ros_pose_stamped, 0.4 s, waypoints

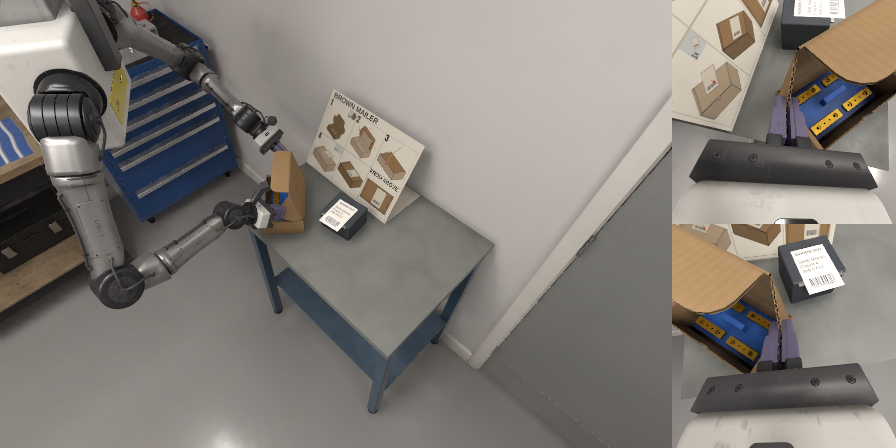R 430 -203 993, 81 29 -51, 42 -89 16, 2. L 487 53 992, 58 -63 -52, -79 -59 -18, 2. Base. Camera 412 -1005 1949, 14 59 -79, 97 -25 -1
right_pose: {position: {x: 0.4296, y: -0.2026, z: 0.9929}, orientation: {x: -0.838, y: -0.228, z: -0.494, w: 0.037}}
right_gripper: {position: 0.0020}
left_pose: {position: {x: 0.4869, y: 0.0525, z: 0.9923}, orientation: {x: 0.759, y: -0.427, z: 0.469, w: 0.149}}
left_gripper: {position: 0.0020}
base: {forward: 0.0000, left: 0.0000, turn_left: 0.000}

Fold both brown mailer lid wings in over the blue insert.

right_pose: {position: {x: 0.4325, y: -0.1992, z: 0.9949}, orientation: {x: -0.858, y: -0.194, z: -0.474, w: 0.042}}
right_gripper: {position: 0.0004}
left_pose: {position: {x: 0.4879, y: 0.0482, z: 0.9943}, orientation: {x: 0.789, y: -0.396, z: 0.447, w: 0.146}}
left_gripper: {position: 0.0000}
base: {forward: 0.0003, left: 0.0000, turn_left: 0.000}
